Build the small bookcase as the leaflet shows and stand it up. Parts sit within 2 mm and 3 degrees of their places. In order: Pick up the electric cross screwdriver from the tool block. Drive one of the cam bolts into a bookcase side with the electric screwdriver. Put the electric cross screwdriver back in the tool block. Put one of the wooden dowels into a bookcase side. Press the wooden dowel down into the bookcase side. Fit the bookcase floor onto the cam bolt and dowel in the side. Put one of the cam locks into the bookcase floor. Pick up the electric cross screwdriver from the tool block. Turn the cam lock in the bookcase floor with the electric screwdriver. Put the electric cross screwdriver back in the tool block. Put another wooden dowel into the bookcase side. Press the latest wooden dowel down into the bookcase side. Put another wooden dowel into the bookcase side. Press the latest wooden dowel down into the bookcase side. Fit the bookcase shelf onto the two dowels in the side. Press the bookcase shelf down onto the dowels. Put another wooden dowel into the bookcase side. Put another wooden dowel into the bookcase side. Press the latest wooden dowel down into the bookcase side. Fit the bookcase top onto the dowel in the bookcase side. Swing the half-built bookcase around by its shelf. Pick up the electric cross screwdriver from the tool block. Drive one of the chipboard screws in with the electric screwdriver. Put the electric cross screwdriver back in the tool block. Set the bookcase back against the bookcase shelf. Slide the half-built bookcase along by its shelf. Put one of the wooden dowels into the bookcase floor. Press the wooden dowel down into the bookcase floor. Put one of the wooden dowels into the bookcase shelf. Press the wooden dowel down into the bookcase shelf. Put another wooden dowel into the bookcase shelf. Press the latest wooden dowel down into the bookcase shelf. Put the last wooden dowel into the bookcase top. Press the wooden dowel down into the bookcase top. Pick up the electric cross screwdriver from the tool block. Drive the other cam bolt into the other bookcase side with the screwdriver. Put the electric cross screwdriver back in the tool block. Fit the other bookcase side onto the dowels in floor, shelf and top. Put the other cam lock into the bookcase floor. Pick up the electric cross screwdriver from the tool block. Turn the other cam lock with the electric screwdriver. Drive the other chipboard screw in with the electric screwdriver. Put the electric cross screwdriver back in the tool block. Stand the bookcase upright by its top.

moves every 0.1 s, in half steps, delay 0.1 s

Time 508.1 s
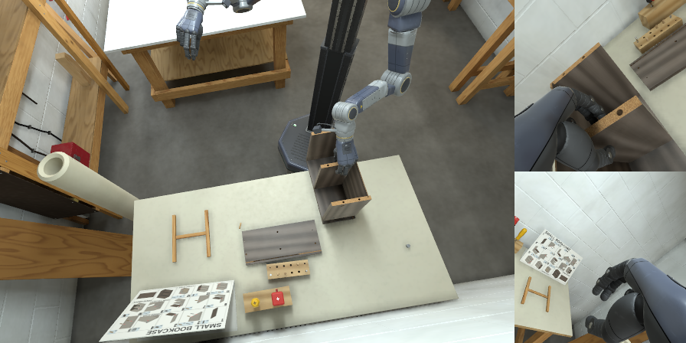C566 R433672443477586454488450414030t515524624i523569625m506569626r490540566l479539559e473691542 L567750362500600500485500599032t515477624i524430626m507430625r490460566l478460559e625715435

hold
Lt500496500i500506500m500504500
hold
Lt500496500i500506499m500504500
Lt500497500i500506499m500504500
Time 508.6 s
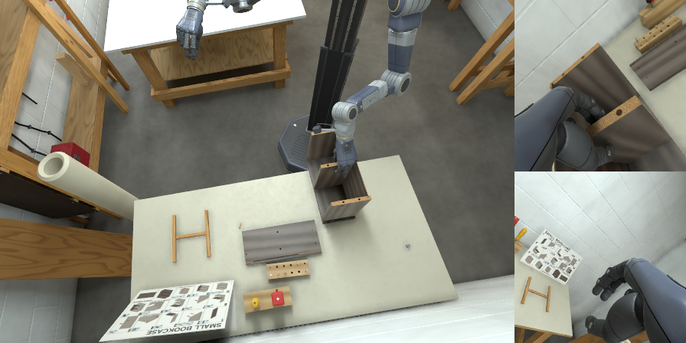C566 R433672443477586453488450414030t515524624i523569625m506569626r490540566l479539559e473691542 L567750362500600500485500599024t515473624i524436625m507434625r490460566l478460559e625715435

Lt500497500i500505500m500504500
Lt500497500m500504500
Lt500496500i500498500m500504500
Lt500496500i500498500m500504500
